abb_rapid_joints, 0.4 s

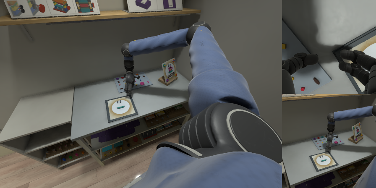R joints 104 59 -118 101 -74 6 8, 722 -470 857, -2 3 -100, -55 83 4, 46, tips 0 -35 159, 15 33 160, -15 34 160. Torso joints 670. Camera 119 -63 1491, 54 -48 -69, -66 -75 0
MoveAbsJ [104.2,59.2,-117.5,101.3,-73.6,5.9,7.5], vmax, fine, tool0;
g_MoveTo 46.1;
Set_thumb [0.0,-35.0,158.6];
Set_index [15.2,33.5,160.3];
Set_middle [-15.2,33.8,160.4];
Set_torso [670.4];

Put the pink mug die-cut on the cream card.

MoveAbsJ [103.2,61.2,-116.3,95.5,-74.9,6.0,17.0], vmax, fine, tool0;
g_MoveTo 46.5;
Set_thumb [0.0,-35.0,158.5];
Set_index [15.2,33.6,160.2];
Set_middle [-15.2,33.9,160.3];
